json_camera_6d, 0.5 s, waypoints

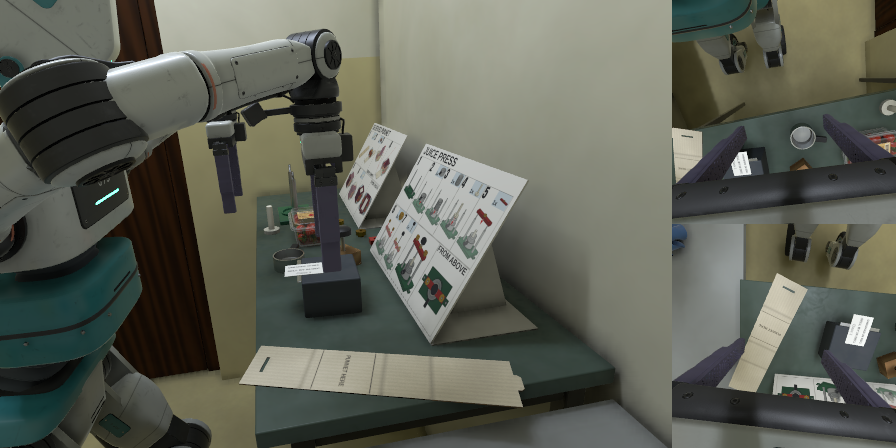R -14 29 628, 7 94 32, -12 -31 94, 128. L -223 -56 920, 7 94 32, -12 -31 94, 128. Base. Camera 424, -6 -95 -32
{"right": {"position": [-0.014, 0.029, 0.628], "rotation": [-0.991, 0.100, -0.088, -0.116, -0.313, 0.943], "gripper": 0.128}, "left": {"position": [-0.223, -0.056, 0.920], "rotation": [-0.991, 0.101, -0.089, -0.117, -0.312, 0.943], "gripper": 0.128}, "base": [0.000, 0.000, 0.000]}

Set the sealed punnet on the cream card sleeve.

{"right": {"position": [-0.010, 0.031, 0.628], "rotation": [-0.991, 0.095, -0.090, -0.115, -0.313, 0.943], "gripper": 0.128}, "left": {"position": [-0.219, -0.055, 0.921], "rotation": [-0.991, 0.096, -0.091, -0.117, -0.312, 0.943], "gripper": 0.128}, "base": [0.100, 0.000, 0.000]}
